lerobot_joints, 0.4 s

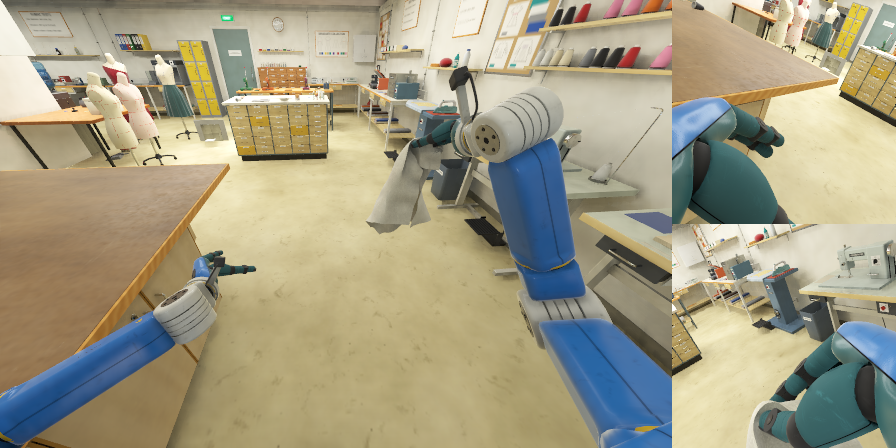R joints 53 36 -4 116 25 -97 100, 650 -184 1252, 65 59 -48, 67 -74 0, 0, tips 17 41 124, 17 55 125, 6 45 63. L joints 11 61 -27 133 -3 -75 143, 562 272 968, 78 -38 -50, -44 -90 0, 96, tips 15 12 123, 21 -106 124, 4 -106 125. Torso joints 597. Base. Head 0 36. Camera 141 1 1403, 81 0 -59, 0 -100 0
{"right_j1.pos": 53.0, "right_j2.pos": 36.4, "right_j3.pos": -3.5, "right_j4.pos": 116.4, "right_j5.pos": 25.3, "right_j6.pos": -96.8, "right_j7.pos": 99.8, "right_grip.pos": 0, "right_thumb_x.pos": 16.8, "right_thumb_y.pos": 40.7, "right_thumb_z.pos": 123.5, "right_index_x.pos": 17.2, "right_index_y.pos": 55.5, "right_index_z.pos": 125.5, "right_middle_x.pos": 6.3, "right_middle_y.pos": 44.8, "right_middle_z.pos": 62.8, "left_j1.pos": 10.7, "left_j2.pos": 60.7, "left_j3.pos": -26.5, "left_j4.pos": 133.3, "left_j5.pos": -2.8, "left_j6.pos": -74.6, "left_j7.pos": 143.1, "left_grip.pos": 100, "left_thumb_x.pos": 15.1, "left_thumb_y.pos": 12.0, "left_thumb_z.pos": 123.1, "left_index_x.pos": 21.2, "left_index_y.pos": -105.6, "left_index_z.pos": 124.2, "left_middle_x.pos": 4.1, "left_middle_y.pos": -106.2, "left_middle_z.pos": 125.3, "t1.pos": 596.7, "forward.pos": 0.0, "left.pos": 0.0, "turn_left.pos": 0.0, "pan.pos": 0.1, "tilt.pos": 36.1}

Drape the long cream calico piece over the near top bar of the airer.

{"right_j1.pos": 53.0, "right_j2.pos": 36.4, "right_j3.pos": -3.5, "right_j4.pos": 116.4, "right_j5.pos": 25.4, "right_j6.pos": -96.8, "right_j7.pos": 99.8, "right_grip.pos": 0, "right_thumb_x.pos": 16.5, "right_thumb_y.pos": 52.8, "right_thumb_z.pos": 119.1, "right_index_x.pos": 19.1, "right_index_y.pos": 40.5, "right_index_z.pos": 119.4, "right_middle_x.pos": 6.2, "right_middle_y.pos": 44.8, "right_middle_z.pos": 62.8, "left_j1.pos": 10.7, "left_j2.pos": 60.7, "left_j3.pos": -26.5, "left_j4.pos": 133.4, "left_j5.pos": -2.8, "left_j6.pos": -74.7, "left_j7.pos": 143.1, "left_grip.pos": 100, "left_thumb_x.pos": 15.1, "left_thumb_y.pos": 11.9, "left_thumb_z.pos": 123.1, "left_index_x.pos": 21.2, "left_index_y.pos": -105.6, "left_index_z.pos": 124.3, "left_middle_x.pos": 4.1, "left_middle_y.pos": -106.1, "left_middle_z.pos": 125.3, "t1.pos": 596.7, "forward.pos": 131.4, "left.pos": 5.2, "turn_left.pos": 0.5, "pan.pos": 0.1, "tilt.pos": 36.1}
